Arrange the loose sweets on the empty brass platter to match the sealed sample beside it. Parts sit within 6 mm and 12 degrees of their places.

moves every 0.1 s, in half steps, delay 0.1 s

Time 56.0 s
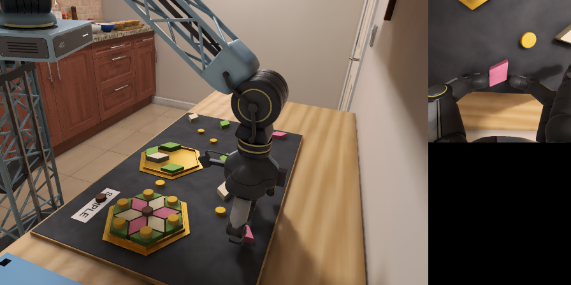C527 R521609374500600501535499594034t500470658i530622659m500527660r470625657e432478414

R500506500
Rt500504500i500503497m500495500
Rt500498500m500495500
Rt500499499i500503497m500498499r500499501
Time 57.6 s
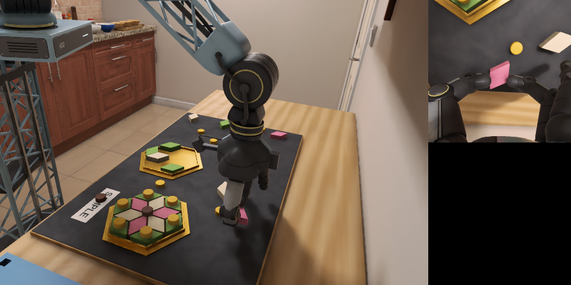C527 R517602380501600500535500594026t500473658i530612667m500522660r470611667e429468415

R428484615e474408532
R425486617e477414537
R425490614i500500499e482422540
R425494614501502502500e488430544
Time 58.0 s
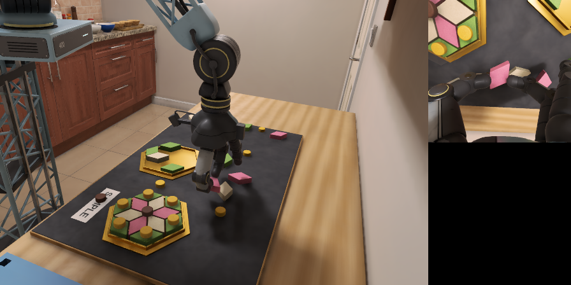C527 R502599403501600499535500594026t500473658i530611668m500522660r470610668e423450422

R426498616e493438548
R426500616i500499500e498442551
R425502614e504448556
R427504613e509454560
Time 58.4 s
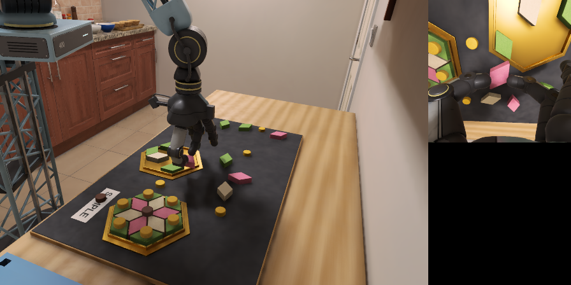C527 R486599427501600499536500593026t500473658i530611667m500522660r470610668e422435432

R432508610e515462561
R438510598e522470561
R453516574e526484548
R468520551e526498533
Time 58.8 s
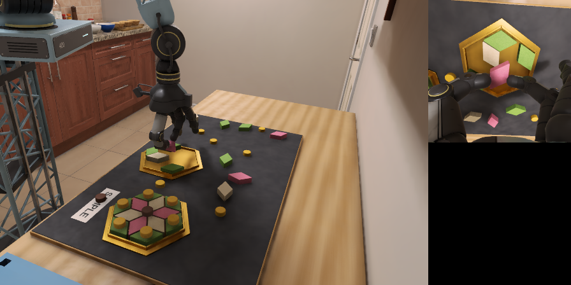C527 R472601448501600499536500593026t500473658i530610668m500522660r470610668e425426446

R483516525e517504513
Re506502501
R500500500501502502500
hold
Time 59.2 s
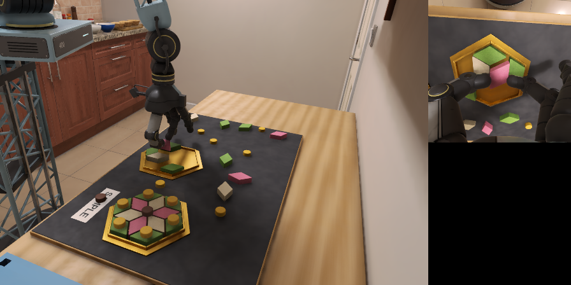C527 R469603453500600500536500593026t500473658i530610668m500522660r470610668e429426451

hold
R500508500502498499500
R502516499
R502518499
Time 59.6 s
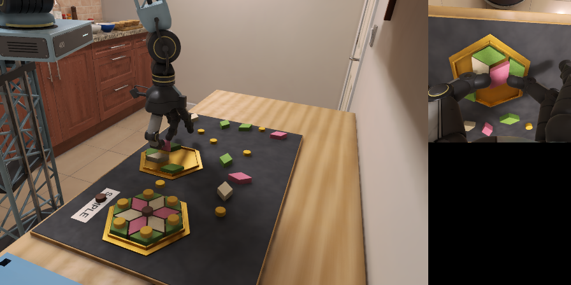C527 R469604453500600500536499593026t500473658i530610668m500522660r470610668e429427450

R500516500
R497514502
R496512501m500497499
R498508501t500501500m500499500
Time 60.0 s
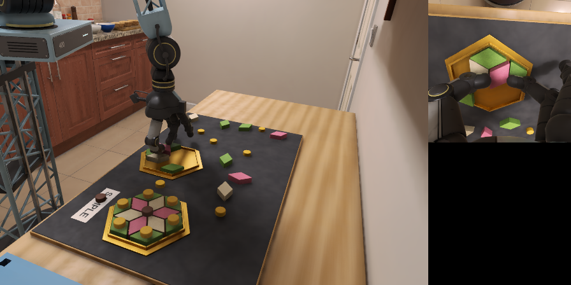C527 R469608453500600501536499593026t500473658i530610668m500522660r470610668e432429449

R498506501t500499500m500501500
hold
Rt500498500m500502500
Rt500496500i500506496m500505500r500506496
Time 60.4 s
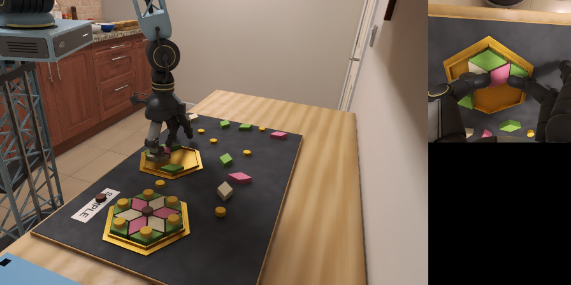C527 R469609453500600501536499593027t500473658i530610668m500523660r470610668e433430450

Rt500497500i500509494r500510493
Rt500498500i500512492r500511492
Ri500509493r500509493
R500498500i500506495
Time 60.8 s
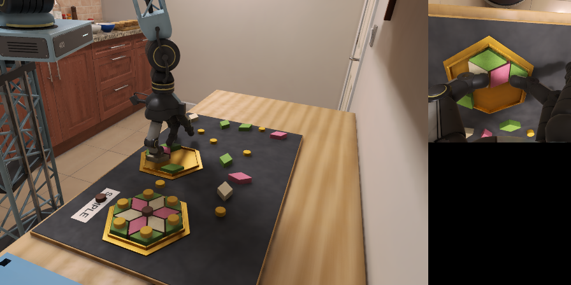C527 R469609453500600501536499593034t500470658i530620661m500527660r470620661e433430450

R500488500i500503497r500503497
R501480502498502501500
R509474513498514501500r500501499
R522474531500528500500r500504496
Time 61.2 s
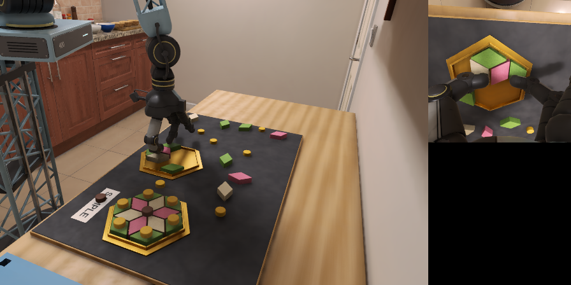C527 R469606453500600500537500593034t500470658i530624657m500527660r470621660e431428450

R541478549500548500500i500501500
R552482564500566500500r500504496
R559488573500574500500r500504496
R559490573500576500500r500503497
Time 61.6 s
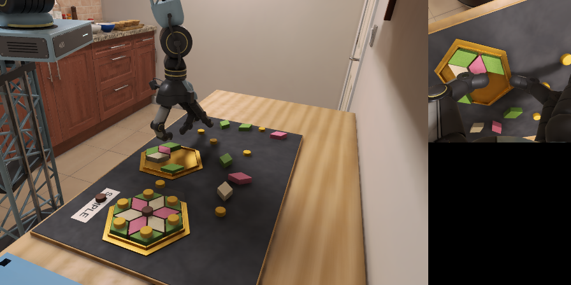C527 R478602464500600500569500572034t500470658i530625656m500528660r470622659e435425460

R558492572500574500500
R559492571500574500500
R559496573500574500500r500503497
R559498573500574500500
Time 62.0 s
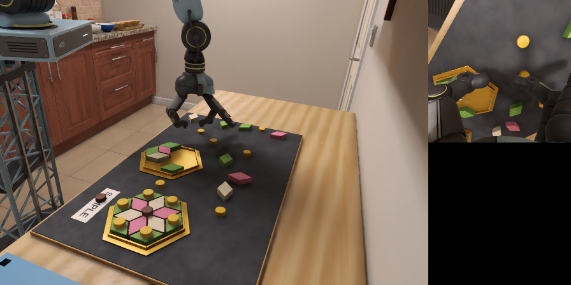C527 R490600479500600500597500525034t500470658i530625657m500528660r470621660e443425477

R559500573500574500500
R558502572500574500500
R558504572499574498500r500503497
R558506572499574498500
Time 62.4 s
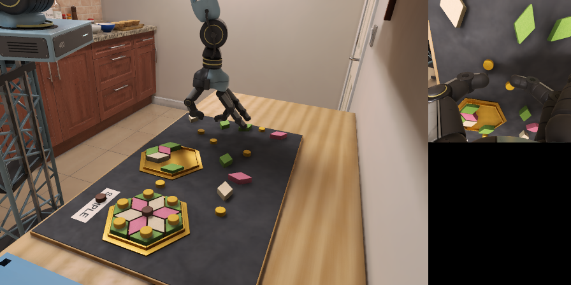C527 R502600494499600500596501471034t500470658i530625657m500528660r470621661e450428495

R555508569500570497500
R551512562500562497500r500503497
R539516546500548500500
R525518531500532500500r500503497
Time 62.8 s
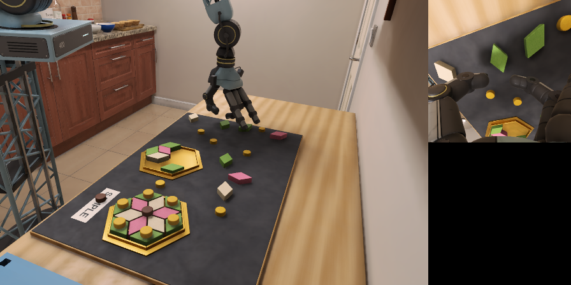C527 R513603508500600500571500430034t500470658i530625657m500528660r470619662e455433512

R512512513499516498500r500506494
R504504502
Rr500507494
R498500501
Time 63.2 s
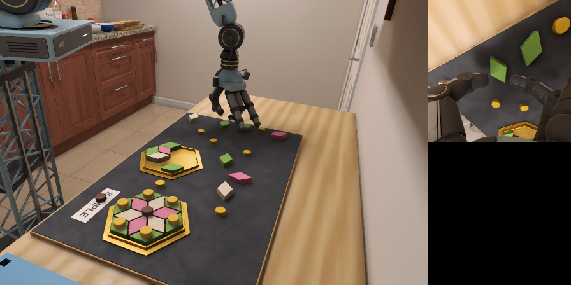C527 R516605511500600500563500423034t500470658i530625657m500528660r470619662e457436518

R498504501r500503497
R498516501r500503497
R498528501501498502500
R498530501r500505496
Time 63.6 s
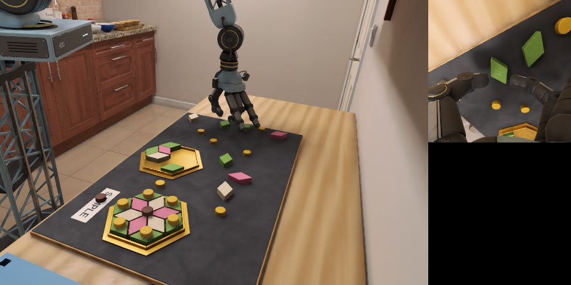C527 R515607511500600500564500423034t500470658i530625657m500528660r470621660e458437518

R500524500t500502500m500498500r500504497
R500512500t500505500m500495500
R499506498t500505500
Rt500504500m500495500
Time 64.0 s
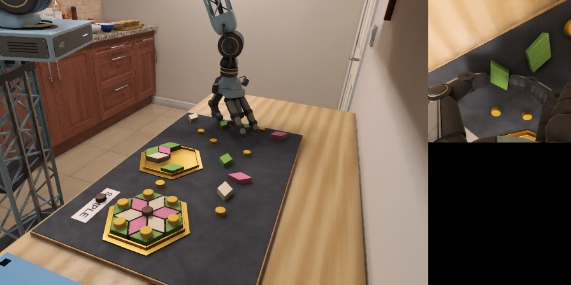C527 R516611512500600500564500423030t500472658i530625657m500525660r470624658e461441518

Rt500503500m500499500
Rt500499500i500499501m500498499r500501499
Rt500500499i500496503m500496498r500498501
Rt500501499i500494505m500495498r500496503
Ri500494505m500496499r500496503
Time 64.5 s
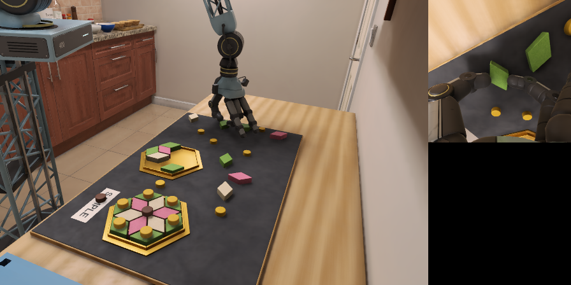C527 R515611511500600500564500423026t500473658i530622659m500523660r470620661e461441517

R500500500i500492506r500499501
R500496500i500493505
R500488500i500494504
R498474497500502497500i500496503r500501499
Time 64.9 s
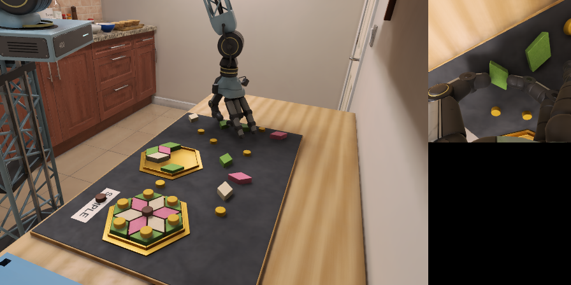C527 R515611511500600500564500423026t500473658i530614665m500522660r470616664e461441517

R495462494500506497500
R487462482500516500500
R478470467501526502500r500499501
R459478441500546500500
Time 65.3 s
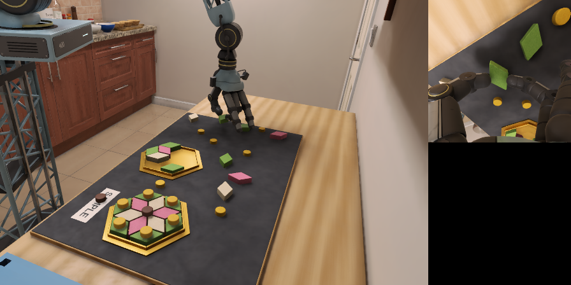C527 R514604509500600500558500419026t500473658i530611667m500522660r470616664e457435517

R443482415500566500500
R433484405500576500500i500499500m500498499r500500499
R432488404501576502500
R433492403500576503500
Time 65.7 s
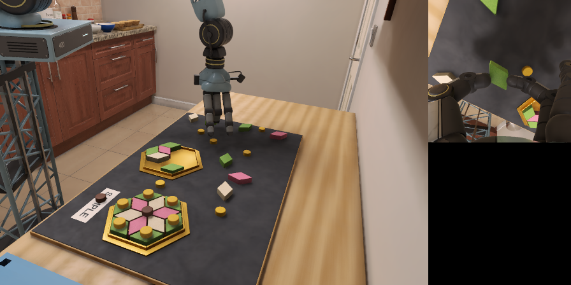C527 R502600492501600500515500401026t500473658i530610668m500522660r470614666e452429512

R435494404498576501500
R433496405498576501500
R433498405500576500500
R435500404500574500500
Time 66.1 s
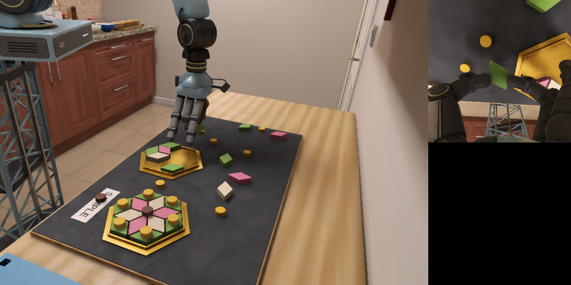C527 R488599472500600500460500408026t500473658i530610668m500522660r470611668e449426504

R433502403498574501500
R433504405498574501500
R433508405498574501500
R437510410500572500500
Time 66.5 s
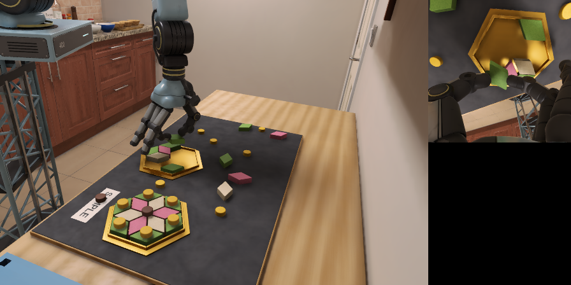C527 R475600452501600500419501442026t500473658i530610668m500522660r470611668e448425493

R444512420500564500500
R457514438498548501500
R470518460498532501500
R486514481498516501500
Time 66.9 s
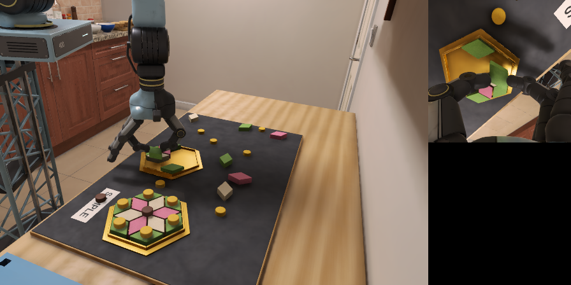C527 R464603437500600500402500480026t500473658i530610668m500522660r470611668e448428483

hold
hold
R498500501500500500500
R500500500
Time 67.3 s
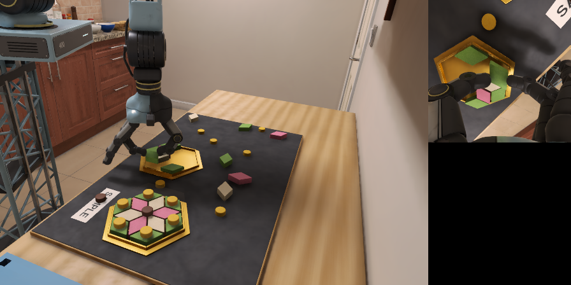C527 R463604435500600500401500485026t500473658i530610668m500522660r470611668e449430481

R500500500t500503498m500497499
R500506500
R498512501
R498518501
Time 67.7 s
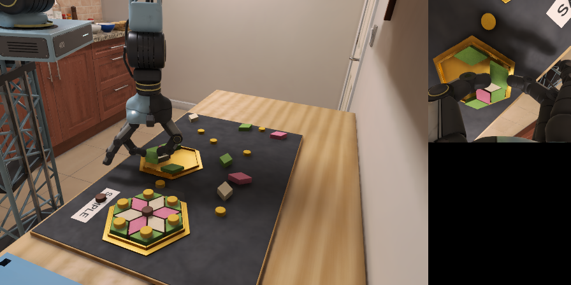C527 R463605435500600500401500485025t500474658i530610668m500522661r470611668e449430480

R500520503
R499518506
R498516504t500502499m500497499r500505496
R497510502t500501500m500499500r500502499
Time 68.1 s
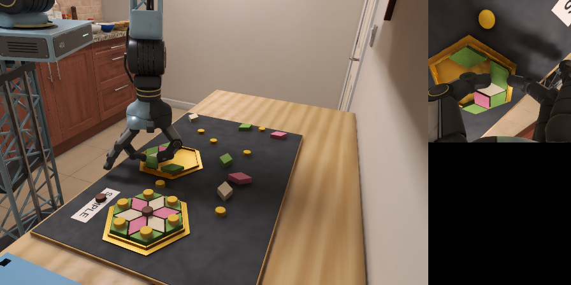C527 R463609436500600500401500485025t500474658i530610668m500522661r470611668e450433477

R497506500t500499500m500501500r500501500
R498502501
Rt500498500m500502500
Rt500498500m500502500
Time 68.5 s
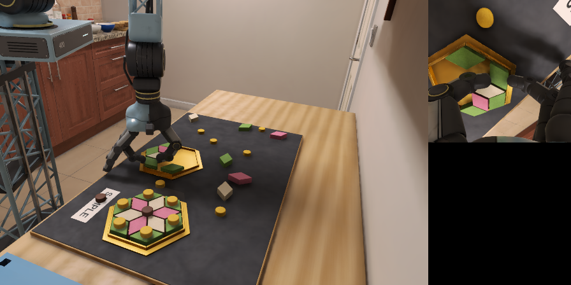C527 R462610436500600500401500485027t500473658i530610668m500523661r470611668e450433476

Rt500496500i500507495m500505500r500507495
Rt500498500i500510493m500504499
Ri500512492
R500498500i500508494r500505496
R500490500i500505496r500505496
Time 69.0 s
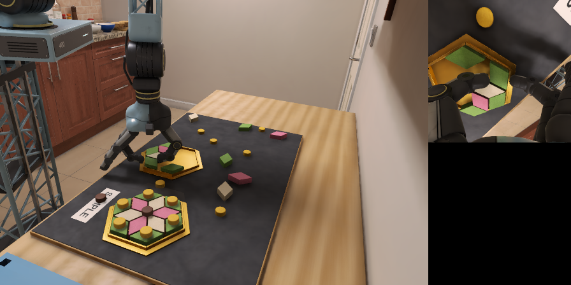C527 R462610436500600500401500485034t500471657i530619662m500527660r470615665e450433476

R503480500r500505496
R520474510500494500500i500502498r500505496
R543474525500486500500r500505495
R575478544500476500500r500505496
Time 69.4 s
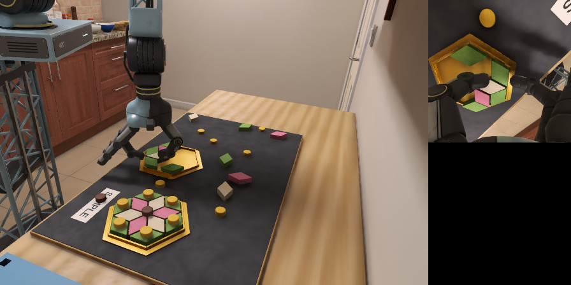C527 R464606437500600500401500484034t500470658i530624658m500528660r470620661e449431480

R599484557500468500500r500504496
R611486563500464500500
R612488564500464500500r500505496
R612490564500464500500r500503497
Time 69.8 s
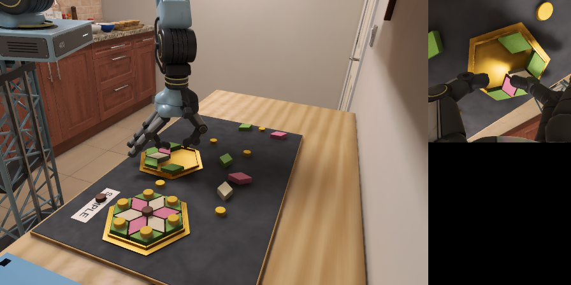C527 R482603447500600500407500464034t500470658i530624657m500528660r470621660e454432495

R611492563500464500500r500504496
R612494564500464500500r500501499
R612496564500464497500r500501499
R612498564500464497500
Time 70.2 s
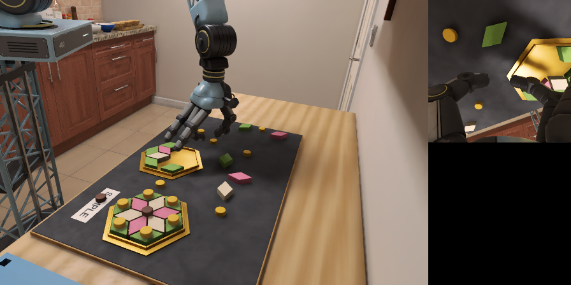C527 R505601461499600500420499441034t500470658i530624657m500528660r470624657e459437509

R611498563502464499500
R612502564502464499500
R611504563500464497500
R611504563500464497500
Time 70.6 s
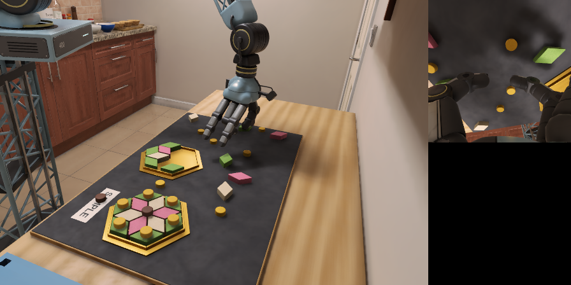C527 R528600474499600501438500422034t500470658i530624657m500528660r470625657e464446516

R609506564499464498500
R604510560500466500500
R595512555502470499500
R571514540500476497500
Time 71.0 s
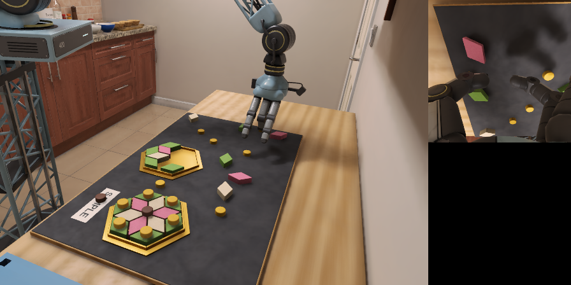C527 R551602487499600500460499408034t500470658i530624657m500528660r470625657e470458521

R549516526500484497500
R522512513
R507506502
hold
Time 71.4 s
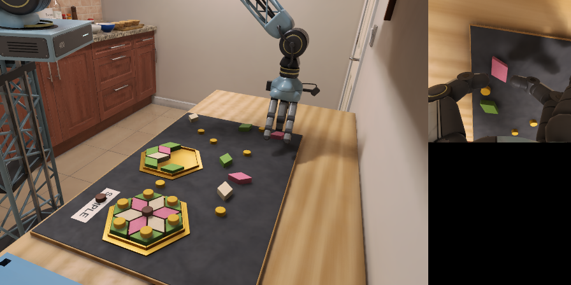C527 R562605494499600500472500404034t500470658i530624657m500528660r470625657e474467522

hold
R497514500
R496528498502502499500
R496532498
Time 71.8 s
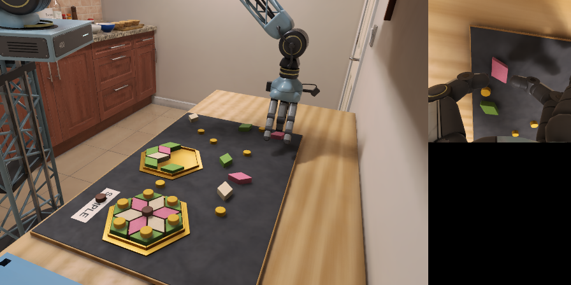C527 R562605494500600500472500404034t500470658i530624657m500528660r470625657e474467521

R499522498500502500500t500502500m500498500
R498512501t500505500m500495500
R500506500
R500502500m500495500
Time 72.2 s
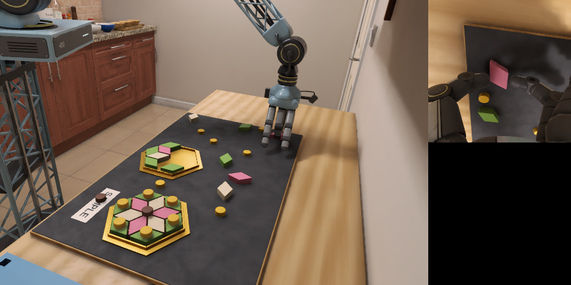C527 R561611493500600501470500404031t500472658i530624657m500526660r470625657e475470521

Rt500503500m500495500
Rt500498500m500499500
Rt500499499i500495504m500497498r500495504
Ri500494505r500493506
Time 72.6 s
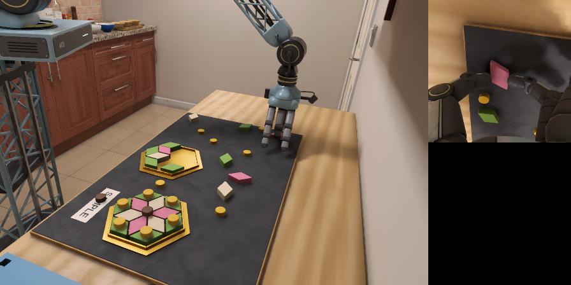C527 R561611493500600500470500404026t500474658i530624657m500523660r470625657e475470521

Rt500502499i500493506m500497499r500493506
Ri500494505r500493505
R500494500i500494505r500493505
R499486498i500493505r500494504
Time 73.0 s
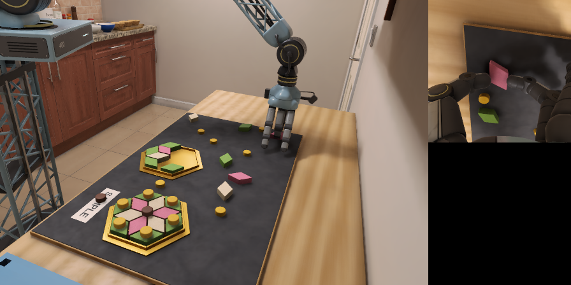C527 R561611494500600501470501404026t500473658i530618663m500522660r470617663e475470521

R496472498m500497499r500496503
R490464493500498500500
R478464487500492500500
R461470474500486500500
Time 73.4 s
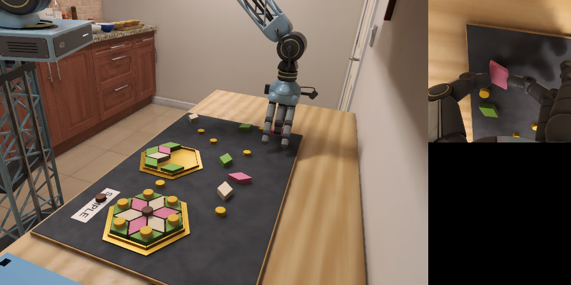C527 R560606493500600500471501404026t500473658i530611667m500522660r470611667e474466521

R430476455500478500500
R402482438500472500500
R388486428501466502500
R385488428500464503500
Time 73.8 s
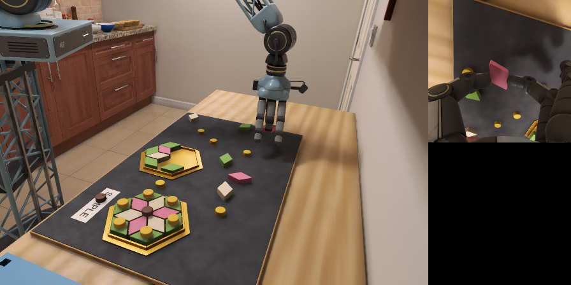C527 R547601484501600500485500401026t500473658i530611667m500522660r470611667e468453515

R386490430500466503500
R386492430498466501500
R386496430501466502500
R386498430501464502500
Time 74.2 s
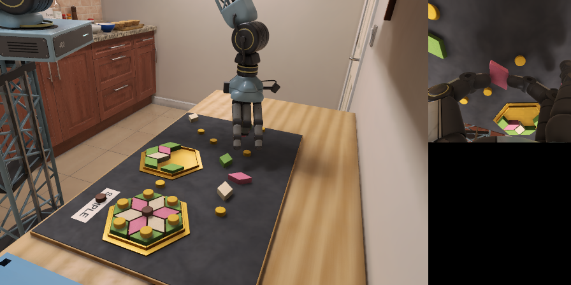C527 R524599470501600500511500401026t500473658i530611667m500522660r470611668e460439502

R388500428501466502500
R386502430500466503500
R386504430500466503500
R388506431501466502500
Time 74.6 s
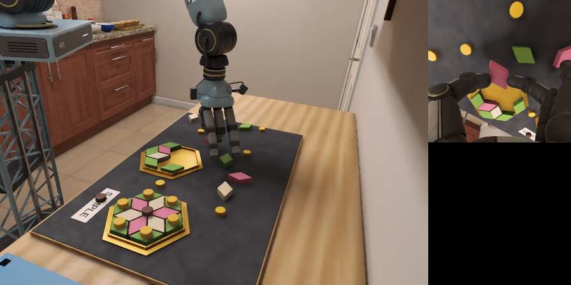C527 R500599455501600500536500407026t500473658i530611667m500522660r470611668e450430486

R393508432500468500500
R403512439500470500500
R428516456501478502500
R450518470501486502500
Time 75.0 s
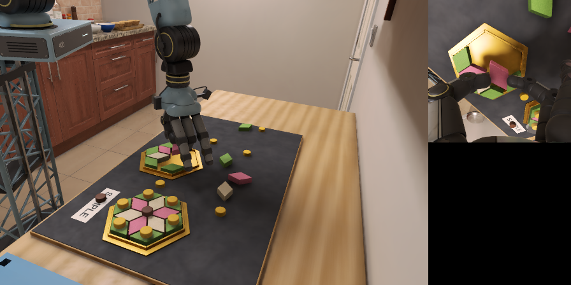C527 R478601441501600500557499418026t500473658i530611667m500522660r470611668e440426468

R477514485
R492506496498498501500
hold
hold
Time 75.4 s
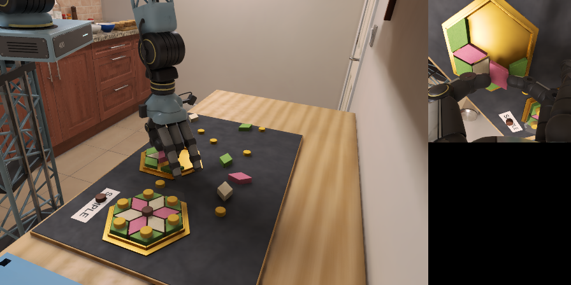C527 R471604437500600500562500422026t500473658i530611667m500522660r470611668e438427462

R499506498
R499512498
R500516500
R500516500
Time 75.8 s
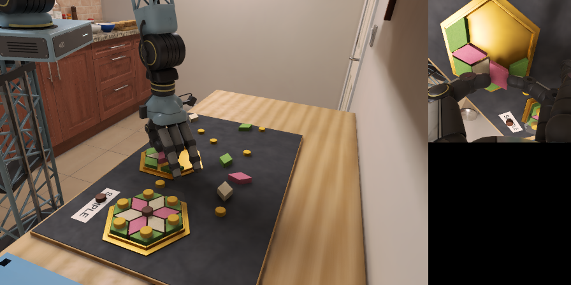C527 R471605437500600500562500422026t500473658i530611667m500522660r470611668e439428462

R499514498
R498514497t500501500
R499510498m500499500
R498506501t500499500m500501500
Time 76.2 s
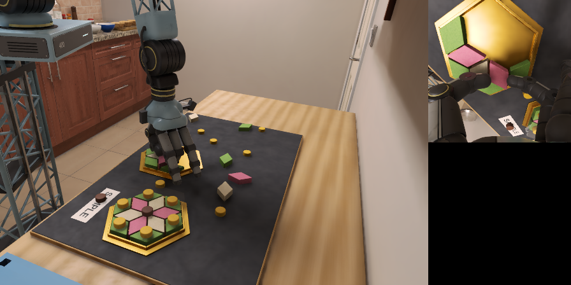C527 R471608437500600500562500422026t500473658i530611667m500522660r470611668e441430461

hold
Rt500498500m500502500
R500500500t500496500i500506496m500505500r500506496
Rt500498500i500509493r500510493
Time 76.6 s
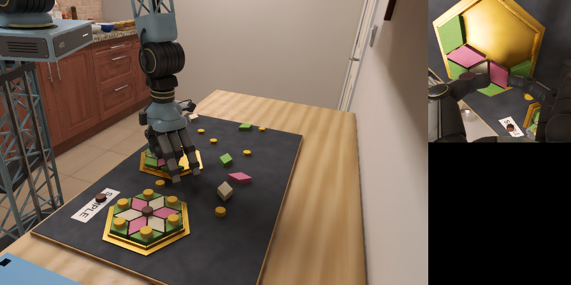C527 R471609437500600500562500422027t500473658i530611667m500523660r470611668e441431461

Ri500511492r500511492
Ri500508493r500508493
R500498500i500505496
R500490500i500502498r500502498
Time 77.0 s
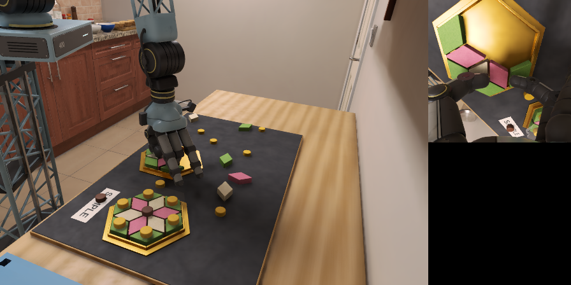C527 R471609437500600500562500422034t500471658i530623659m500527660r470622659e441431460

R504478499r500505496
R525472494500504500500i500505496r500505496
R552472487500510500500r500505496
R591478475500516500500i500503497
